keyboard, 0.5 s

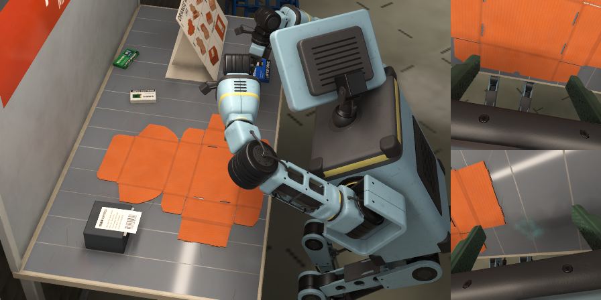R 159 1293 1685, -22 94 -25, 20 29 94, 110. L 86 1189 1309, 0 100 0, 16 0 99, 110. Base. Camera 2213, 4 70 71, 100 -6 0

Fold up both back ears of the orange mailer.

R> a37 r13 s50 i5 q5 j3
